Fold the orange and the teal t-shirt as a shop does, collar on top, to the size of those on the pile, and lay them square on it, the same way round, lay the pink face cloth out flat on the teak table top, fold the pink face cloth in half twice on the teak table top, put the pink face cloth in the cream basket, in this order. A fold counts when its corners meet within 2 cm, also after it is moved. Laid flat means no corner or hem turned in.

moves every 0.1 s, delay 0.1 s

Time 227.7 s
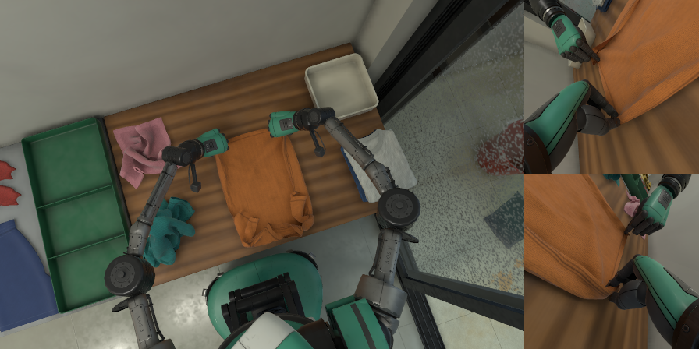C581 R516784334491595529403497477000t505541623i518551626m506545562r490543556l478542551e585714261 L466784320491595529405500470000t514463626i517449625m506455565r490458557l478459552e423722222

B519500499
B526500499
B530500499
B531500499
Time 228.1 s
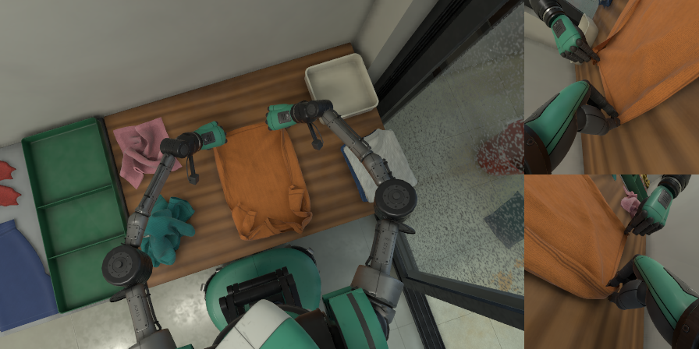C581 R514784342491595529403497478000t505541623i518551626m506545562r490543556l478542551e583714267 L464784327491595529405500470000t514464626i517449625m506455565r490458557l478459552e421722229

B529500498
B524500499
B516500499
B508500500
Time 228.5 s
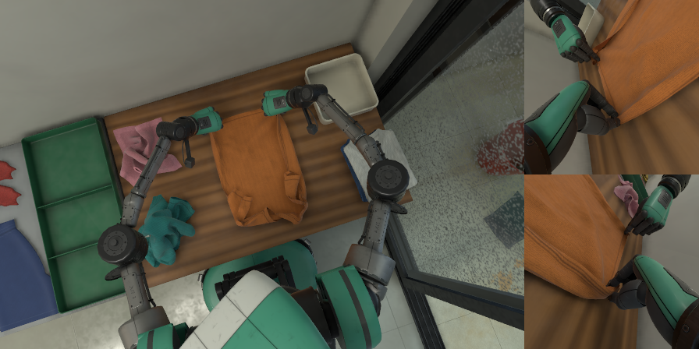C581 R511784353491595529403497478000t505541623i518551626m506545562r490543556l478542551e580714278 L461784338491595529405500470000t514464626i517449625m506455565r490458557l478459552e418722240

hold
hold
hold
hold
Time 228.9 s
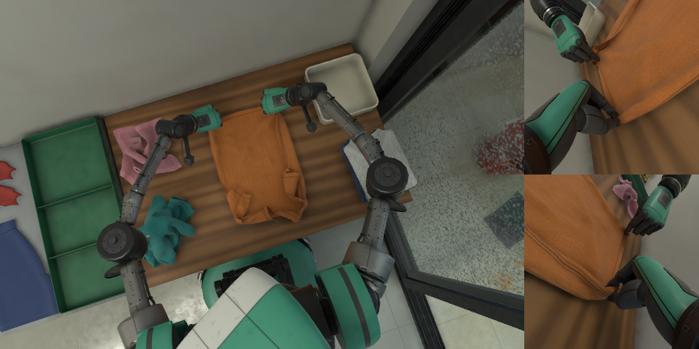C581 R510784353491595529403497478000t505541623i518551626m506545562r490543556l478542551e579714280 L461783339491595529405500470000t514464626i517449625m506455565r490458557l478459552e417722242

hold
hold
hold
hold
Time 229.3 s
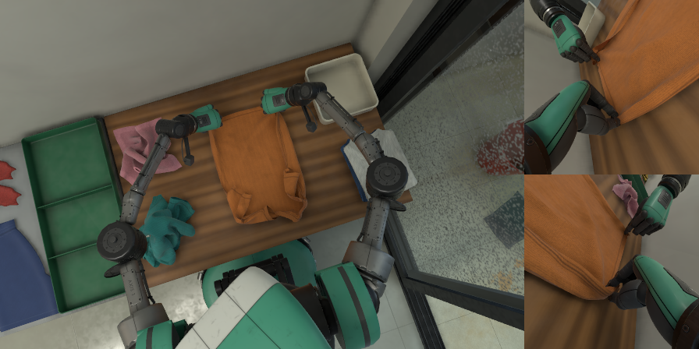C581 R510784353491595529403497478000t505541623i518551626m506545562r490543556l478542551e579714280 L461784339491595529405500470000t514464626i517449625m506455565r490458557l478459552e417722242

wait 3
Rt511512496i501486494m500500501r500499501
Rt510500500i499500499m500499505r500498503l500500502
Rt510486501i497516501m500498510r500499505l501497505
Rt510482501i497522500m500500508r500498506l501497507
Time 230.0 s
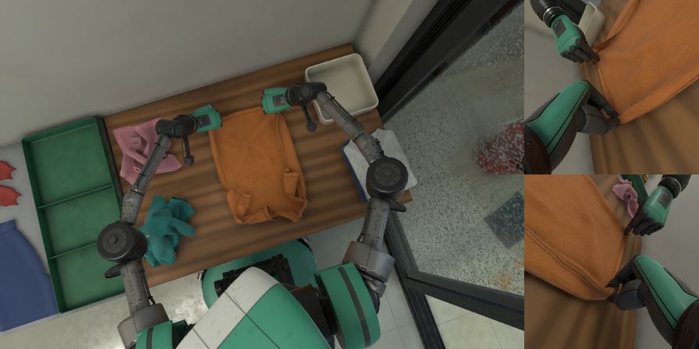C581 R510784353491595529403497478000t505540623i518550625m506545564r490542557l478542551e579714280 L461784339491595529405500470000t514464626i517449625m506455565r490458557l478459552e417722242

Rt507482500i497521498m500500506r500499504
Rt502491500i499510499l500500504
Rt500497500r500500502
Rt499501500i500499501m500500501
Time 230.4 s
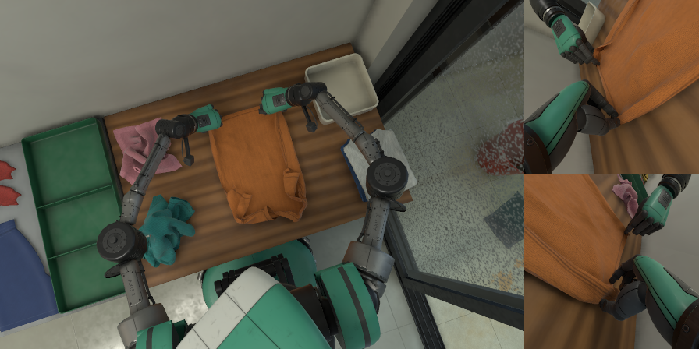C581 R510784353491595529403497478022t516521624i515573624m506544573r490541563l479539558e579714280 L461784339491595529405500470000t514464626i517449625m506455565r490458557l478459552e417722242

Rr500500502
Rr500500502
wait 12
R502480493499500500500
R504461485497500499500
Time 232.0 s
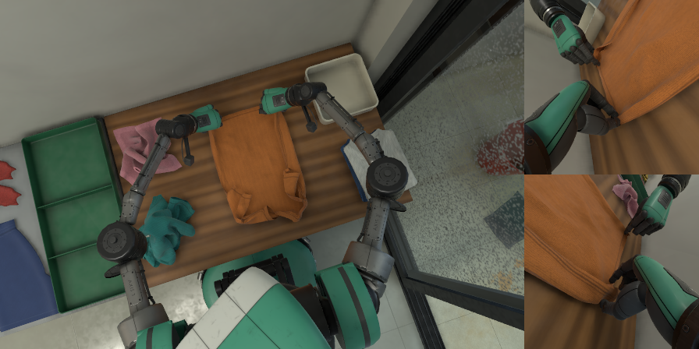C581 R510784353491595529403497478021t515522624i515572625m506544574r490541566l478539560e579714280 L461784339491595529405500470000t514464626i517449625m506455565r490458557l478459552e417722242

R504452474493500498500
R503460466488499496500e515475493
R501476474490499497500
R500490489495500498500
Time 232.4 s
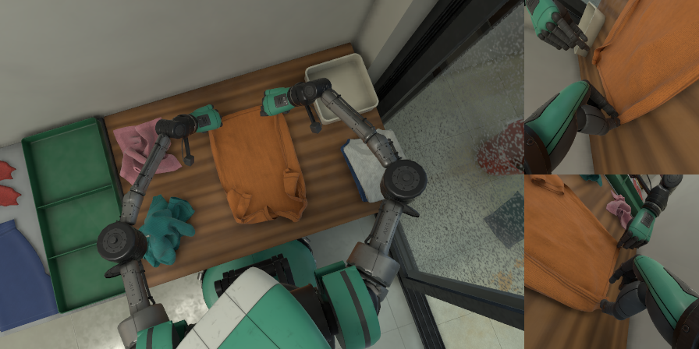C581 R512769344493598521403498478021t515522624i515572625m506544574r490541566l478539560e586705277 L461784339491595529405500470000t514464626i517449625m506455565r490458557l478459552e417722242

R500500498
hold
hold
hold
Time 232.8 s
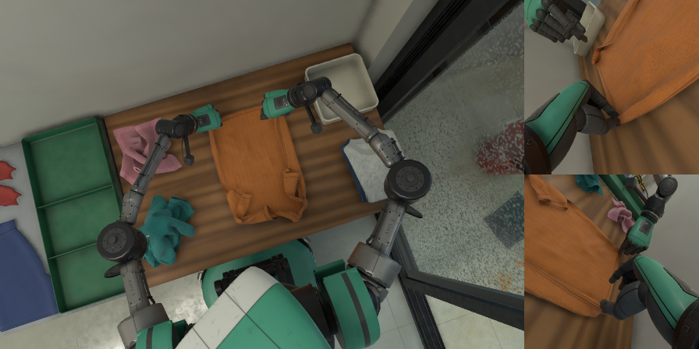C581 R512766341495598517403499478021t515522624i515572625m506544574r490541566l478539560e587704277 L461784339491595529405500470000t514464626i517449625m506455565r490458557l478459552e417722242

R498499486499500500500
R496499472498500499500
R496499460497500499500
R495500454496499499500e519494488
